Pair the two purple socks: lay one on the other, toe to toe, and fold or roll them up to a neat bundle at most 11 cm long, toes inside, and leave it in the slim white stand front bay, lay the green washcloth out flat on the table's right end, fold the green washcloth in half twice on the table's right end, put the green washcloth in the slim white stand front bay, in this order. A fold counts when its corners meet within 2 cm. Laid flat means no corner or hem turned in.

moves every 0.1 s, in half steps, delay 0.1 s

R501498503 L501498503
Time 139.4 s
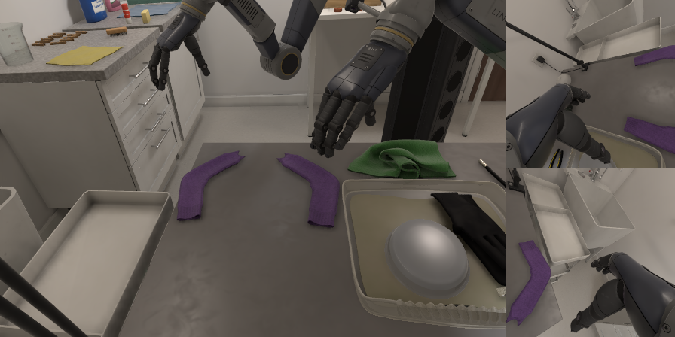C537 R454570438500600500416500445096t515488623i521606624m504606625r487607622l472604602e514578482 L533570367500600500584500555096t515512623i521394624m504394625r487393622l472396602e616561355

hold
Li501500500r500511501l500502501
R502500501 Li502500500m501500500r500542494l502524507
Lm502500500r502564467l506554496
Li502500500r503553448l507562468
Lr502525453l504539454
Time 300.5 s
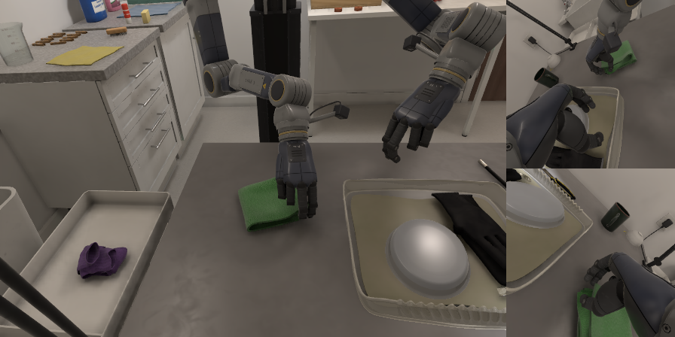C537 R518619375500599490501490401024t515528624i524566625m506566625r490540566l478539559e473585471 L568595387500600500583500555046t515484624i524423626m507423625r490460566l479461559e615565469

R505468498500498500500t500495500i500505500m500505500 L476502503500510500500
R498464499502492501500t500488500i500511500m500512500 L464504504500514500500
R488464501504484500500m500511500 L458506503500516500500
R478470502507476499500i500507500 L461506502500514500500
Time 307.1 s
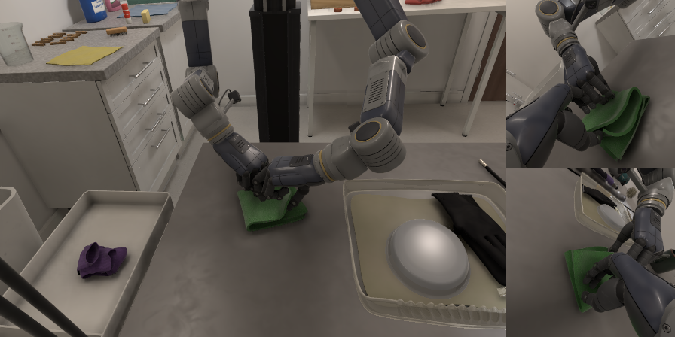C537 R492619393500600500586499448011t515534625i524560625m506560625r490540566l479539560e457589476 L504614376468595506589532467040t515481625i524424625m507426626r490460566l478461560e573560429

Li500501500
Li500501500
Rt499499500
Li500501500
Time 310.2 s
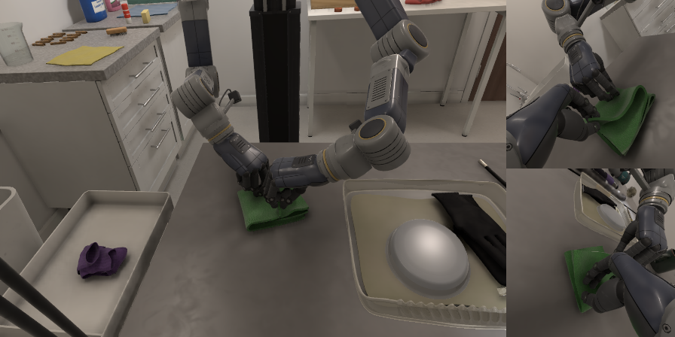C537 R492619393500600500585500448011t515534624i524559625m506560625r490540566l479539560e457589476 L505613374468595504591531472001t515464625i524448626m507449627r490460566l478461560e574560429

Lt501482494i497509497m498510495r500500498l501500498
Lt503468486i495515494m497517491r500500497
Rm500501500 Lt505460479i494520491m497521488l501500497
L501500503r500500497l501500497
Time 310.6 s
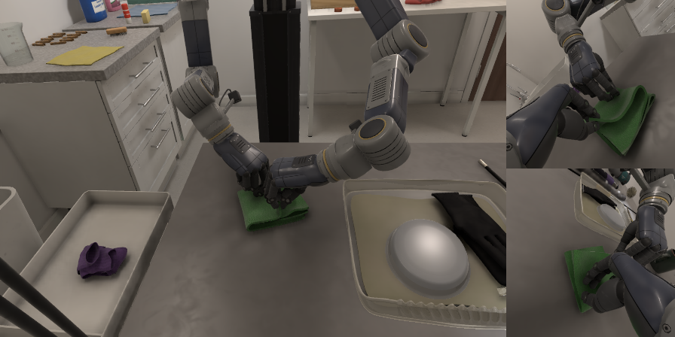C537 R492619393500600500585500448011t515534624i524559625m506560625r490540566l479539560e457589476 L505613374468595504591531472000t515463625i523450626m506452626r490460564l479461558e574560429

Lt505460479m497518488r500500497
Rt500500501 L504500502r500500497l500500498
L504500502r500500497l500500498
L504500502l500500498
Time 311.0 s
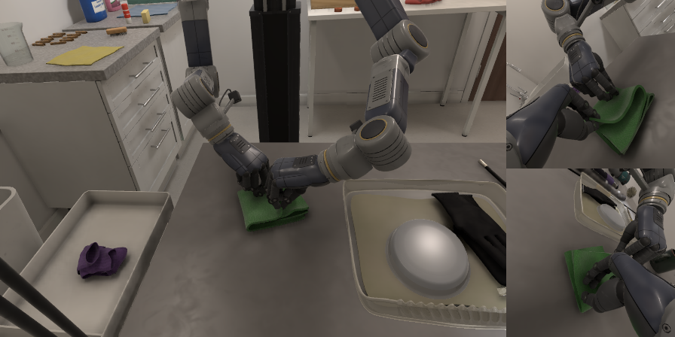C537 R492619393500600500585500448011t515534625i523559625m506560625r490540566l479539560e457589476 L506613374468595504591531472000t514462625i523451625m506453626r490460561l479461555e574560429

Ri501502500 L504500502r500500497l500499498
L504500502l500499498
L504500502r500499498l500499498
Rt500499500m501501501 L504500505
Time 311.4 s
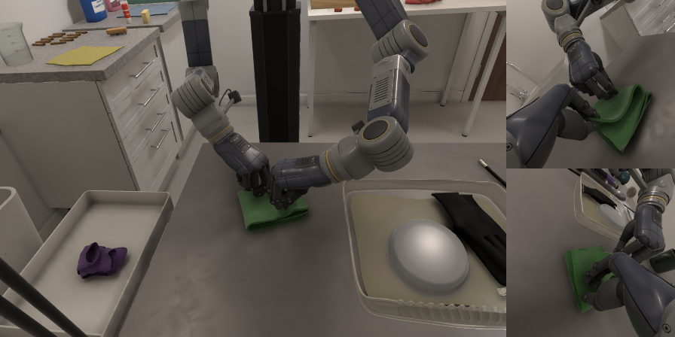C537 R492619392500600500585500448010t515534625i524560625m506560625r490540566l479539560e457589476 L506613374468595504591531472000t514462625i523451625m506453626r491460558l479460553e574560429

Rt500499499 L504500505r499499499l500499499
L504500502r499499499
Rt499499499 L504500502l500499499
Ri500501501 Lr500499499
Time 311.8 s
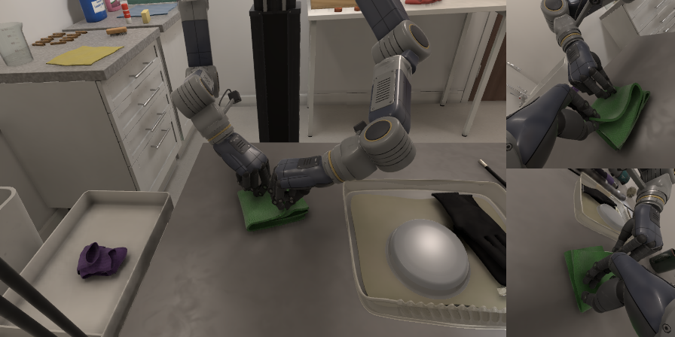C537 R492619392500600500585500448011t515534624i524560625m507560625r490540566l479539560e457589476 L507614374468595504591531472000t514462625i524451625m506453626r490459557l478459551e575560430

Lr500498499
R501502503m499499500 L501500503
Rt500505499i499498499m499497499r500500499l500500499
Rt501509498i499496498m499495498r500500497l500500497
Rt501510498m500495498l501500497
Rt501506498r500500497
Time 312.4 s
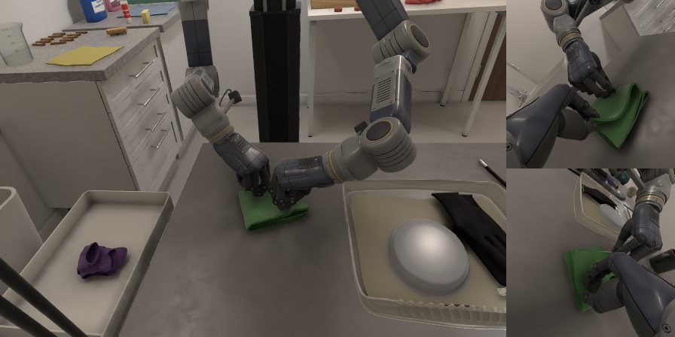C537 R492619392500600500585500448006t515537623i523558625m506557625r490540565l479539559e457589476 L508614374468595504591531472000t514462625i524451625m506453626r490457556l478458551e575560430

Rt500502499i500499500r500500497l501501498
Rt500498501i500500501m500500501l500500498
Rt499496502i500501501m500501501r500500497l500500498
Rt499495502r500501498l500500499 L501498503
Rr500501500 L504498505
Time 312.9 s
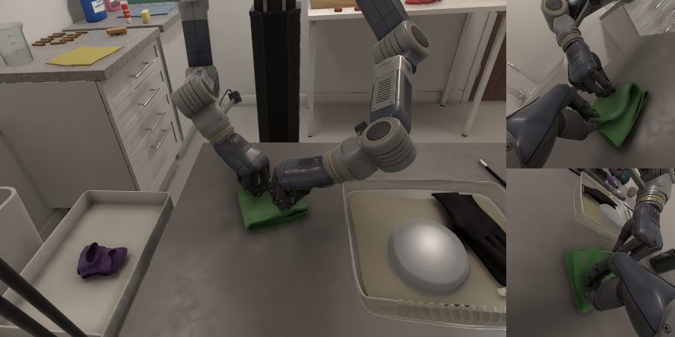C537 R492619392500600500585500448000t516541623i523556625m506555624r490540561l479540555e457589476 L508614374468595504591531472000t514462625i524451625m506453626r490457556l478458551e575560430

Rr500501502l500500501 L509498505501500503500
Rl500500502 L512500506
Rm500501501r500500503l500500502 L516500508
Rt500498501l500500502 L516502508
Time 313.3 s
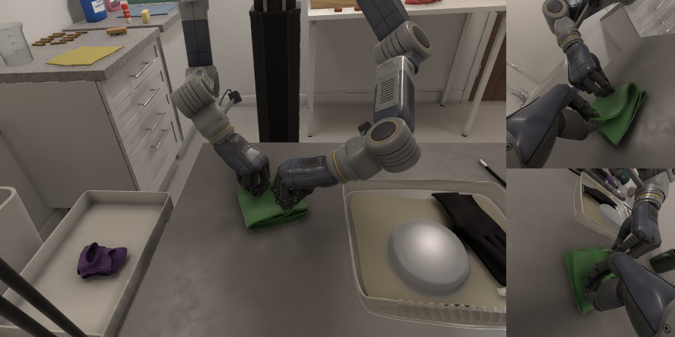C537 R492619393500600500585500448002t515539623i523556625m506555624r490541561l479540555e457589476 L509614374467594505590533472000t514462625i524451625m506453626r490457556l478458551e576561431

L516504508499500502500
Rt500498501r500500501 L515508510501500503500
Rl501499501 L512508511
L511510508501500503500
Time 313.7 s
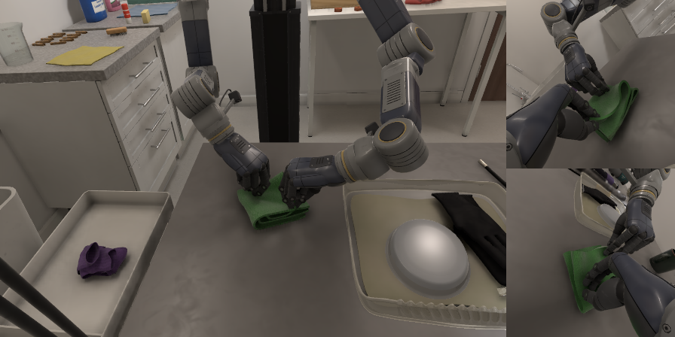C537 R492619393500600500585500448003t515538624i523556625m506555625r491541564l478540557e457589476 L513615376466594505590534472000t514462625i524451625m506453626r490457556l478458551e579562433

Rr500500501 L508510506501500503500
Ri501501501 L504506505501500503500
hold
hold
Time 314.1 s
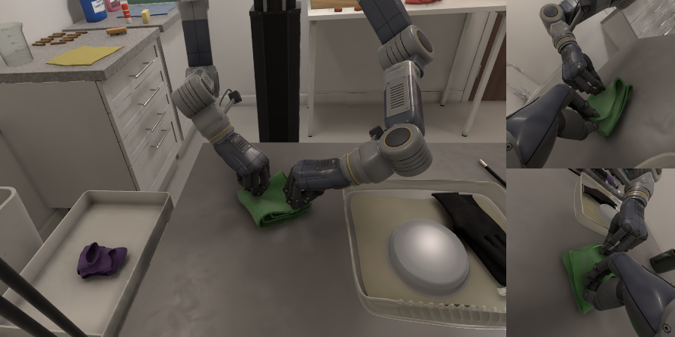C537 R492619393500600500585500448003t515538624i523556625m506556625r491541564l479539558e457589476 L515617377464593505589536472000t514462625i524451625m506453626r490457556l478458551e579564434

R499502502i500501500m500499500
Rt500499500
Ri500501500
L501500503
L502500505
L504500509500498500500
L508500511500496500500
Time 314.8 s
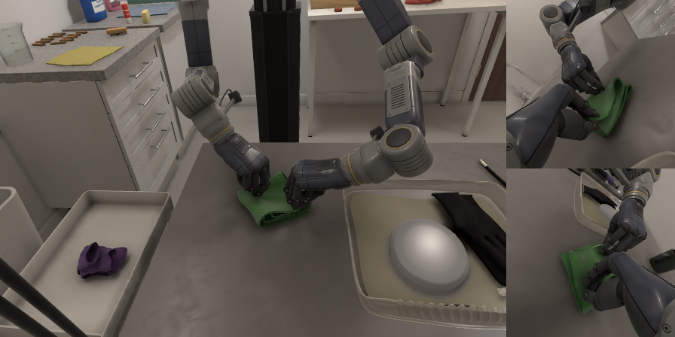C537 R492619392500600500585500448003t515538624i523556625m506555625r491541565l479539558e457589476 L515617378464593505589536472000t514462625i524451625m506453626r490457556l478458551e580564434

L510504512501496498500
L506508510499496497500
L503510506
L502512505
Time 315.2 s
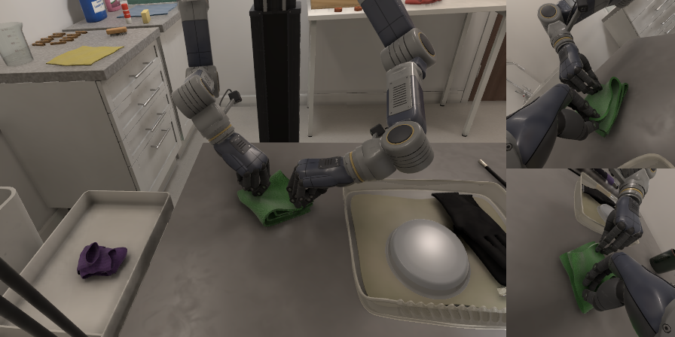C537 R492619393500600500585500448003t515538624i523556625m506555625r491541565l479539558e457589476 L516618379464593504590535475000t515462625i524451625m506453625r490457556l478458551e582566437

R499498502t500497501i501502501m500502501l500500501 L501510503501500498500
R499490502t500491501i501509501m500509501r499499501
R498478499500502500500t500483501i501516501m500516500
R499466497500504500500t500483500i500517500m500517499l500500501
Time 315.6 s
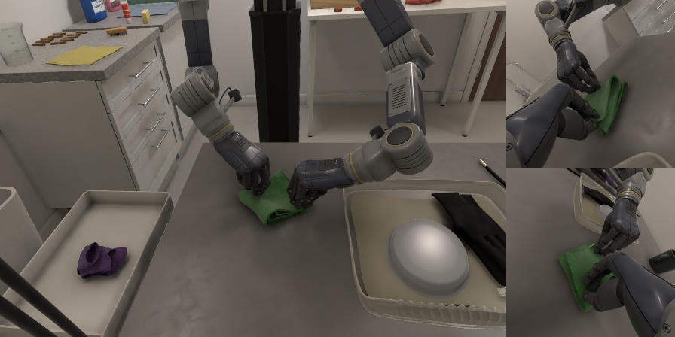C537 R492618393500600500585500448012t515533625i524560625m506560626r490540565l479539559e457589476 L517619379465593504590535475000t515461625i523451625m506453625r490457556l478458551e582567437

R502464492500516500500i500512500r500500501
R505474482500532500500m500506500
R506484471500546500500
R509492466500556500500
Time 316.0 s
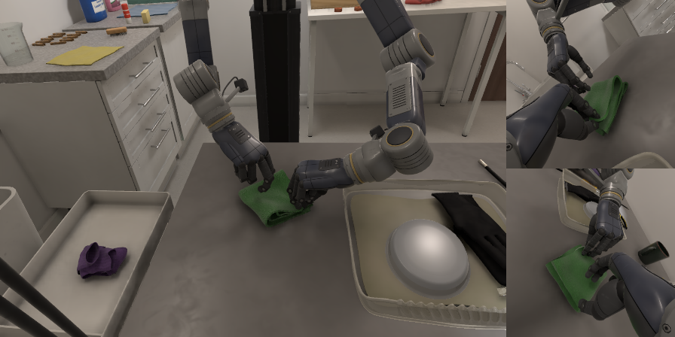C537 R492612389500600500575500434041t515519624i524575626m506575625r490540566l479539560e458588475 L517619379465593504590535475000t515461625i523451625m506453625r490457556l478458551e582567437

R508496463500560500500
R507498465500560500500
R506498471497550501500
R506498480497534501500
